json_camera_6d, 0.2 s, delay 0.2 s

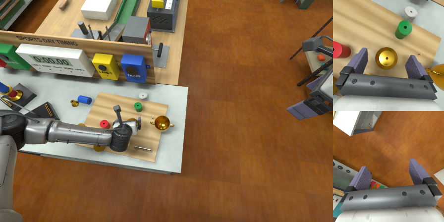R 357 -29 377, -5 36 93, 74 -62 28, 94. L -185 54 736, -5 -31 95, 100 -6 3, 94. Base. Camera 1624, 0 -42 -91
{"right": {"position": [0.357, -0.029, 0.377], "rotation": [-0.675, -0.701, 0.229, 0.736, -0.618, 0.278], "gripper": 0.094}, "left": {"position": [-0.185, 0.054, 0.736], "rotation": [-0.047, -0.949, -0.312, 0.998, -0.060, 0.030], "gripper": 0.094}, "base": [0.000, 0.000, 0.000]}

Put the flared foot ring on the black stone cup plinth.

{"right": {"position": [0.357, -0.029, 0.377], "rotation": [-0.675, -0.701, 0.229, 0.736, -0.617, 0.278], "gripper": 0.094}, "left": {"position": [-0.186, 0.055, 0.765], "rotation": [-0.048, -0.949, -0.312, 0.998, -0.060, 0.030], "gripper": 0.089}, "base": [0.000, 0.000, 0.000]}
